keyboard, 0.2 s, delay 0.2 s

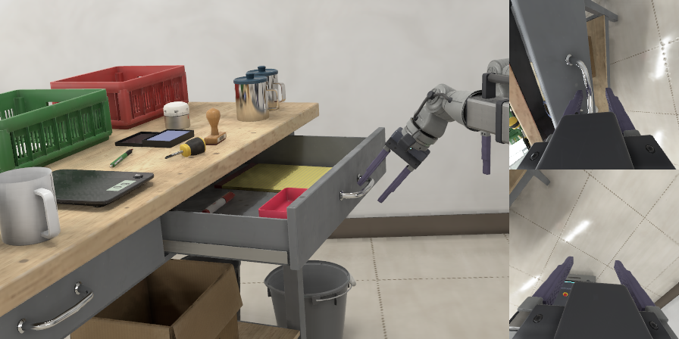R 582 511 1726, 0 100 0, 93 0 36, 80. L 218 458 1447, -58 77 25, 71 63 -31, 44. Camera 1255, -2 27 96, 100 7 0

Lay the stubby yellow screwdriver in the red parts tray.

R> r5 w1 L> a1 r5
